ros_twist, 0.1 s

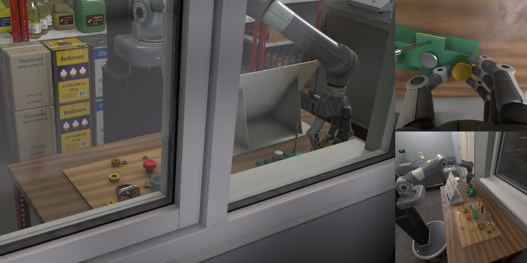R 752 258 895, 0 0 -100, 8 100 0, 42, tips 0 -32 175, 30 22 176, 0 34 178, -30 23 176. Base. Camera 1801 -945 1641, -75 51 -43, 54 84 6

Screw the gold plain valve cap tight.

twist: {linear: {x: -0.005, y: -0.001, z: -0.002}, angular: {x: 0.00, y: 0.00, z: -1.95}}
gripper: {position: 0.028}
thumb: {thumb_x: 0.000, thumb_y: -0.017, thumb_z: 0.006}
index: {index_x: 0.000, index_y: 0.000, index_z: 0.000}
middle: {middle_x: 0.000, middle_y: 0.000, middle_z: 0.000}
ring: {ring_x: 0.000, ring_y: 0.000, ring_z: 0.000}
cmd_vel: {linear: {x: 0.000, y: 0.000}, angular: {z: 0.00}}
